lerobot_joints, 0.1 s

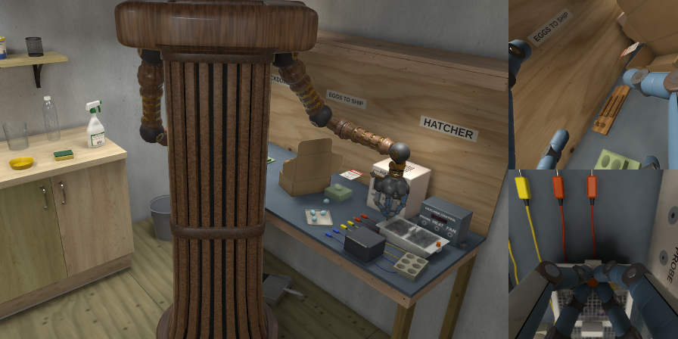R joints 39 45 103 98 -44 -87 -44, -14 -734 919, 0 0 -100, -16 -99 0, 9, tips 0 -14 178, 14 0 179, 0 15 179, -15 0 179. L joints 29 25 -67 65 119 -67 -15, 591 -161 1043, -12 -99 0, -99 12 1, 109, tips 0 65 179, 110 0 179, 0 -64 179, -129 0 171. Torso joints 602. Base. Camera -1605 -21 1858, 91 -7 -42, -6 -100 3
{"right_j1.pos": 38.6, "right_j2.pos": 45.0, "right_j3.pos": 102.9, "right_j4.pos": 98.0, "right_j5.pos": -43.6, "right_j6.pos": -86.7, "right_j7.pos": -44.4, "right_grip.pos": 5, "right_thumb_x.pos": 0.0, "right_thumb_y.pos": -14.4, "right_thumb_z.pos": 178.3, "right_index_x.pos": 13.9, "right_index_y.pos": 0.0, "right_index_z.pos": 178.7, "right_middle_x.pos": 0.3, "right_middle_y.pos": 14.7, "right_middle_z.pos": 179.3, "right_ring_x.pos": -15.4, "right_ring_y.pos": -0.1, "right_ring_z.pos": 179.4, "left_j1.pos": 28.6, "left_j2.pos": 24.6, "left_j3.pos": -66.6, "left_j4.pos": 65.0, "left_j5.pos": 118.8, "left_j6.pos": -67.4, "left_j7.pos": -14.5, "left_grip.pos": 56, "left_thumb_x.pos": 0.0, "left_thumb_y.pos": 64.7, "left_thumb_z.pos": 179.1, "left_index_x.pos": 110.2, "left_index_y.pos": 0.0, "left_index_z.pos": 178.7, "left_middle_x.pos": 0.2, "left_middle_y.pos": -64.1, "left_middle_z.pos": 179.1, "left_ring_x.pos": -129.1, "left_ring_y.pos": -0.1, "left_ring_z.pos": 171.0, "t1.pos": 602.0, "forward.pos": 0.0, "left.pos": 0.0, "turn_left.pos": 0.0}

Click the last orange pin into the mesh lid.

{"right_j1.pos": 38.5, "right_j2.pos": 44.8, "right_j3.pos": 103.1, "right_j4.pos": 97.9, "right_j5.pos": -43.5, "right_j6.pos": -86.5, "right_j7.pos": -44.3, "right_grip.pos": 0, "right_thumb_x.pos": -1.0, "right_thumb_y.pos": -0.1, "right_thumb_z.pos": 169.7, "right_index_x.pos": -5.6, "right_index_y.pos": 1.2, "right_index_z.pos": 167.0, "right_middle_x.pos": -2.8, "right_middle_y.pos": -9.6, "right_middle_z.pos": 163.9, "right_ring_x.pos": 8.6, "right_ring_y.pos": 1.9, "right_ring_z.pos": 164.5, "left_j1.pos": 28.6, "left_j2.pos": 24.6, "left_j3.pos": -66.6, "left_j4.pos": 65.0, "left_j5.pos": 118.8, "left_j6.pos": -67.3, "left_j7.pos": -14.5, "left_grip.pos": 56, "left_thumb_x.pos": 0.0, "left_thumb_y.pos": 64.4, "left_thumb_z.pos": 179.1, "left_index_x.pos": 110.4, "left_index_y.pos": 0.0, "left_index_z.pos": 178.9, "left_middle_x.pos": 0.2, "left_middle_y.pos": -63.7, "left_middle_z.pos": 179.1, "left_ring_x.pos": -128.6, "left_ring_y.pos": -0.1, "left_ring_z.pos": 170.7, "t1.pos": 601.8, "forward.pos": 0.0, "left.pos": 0.0, "turn_left.pos": 0.0}
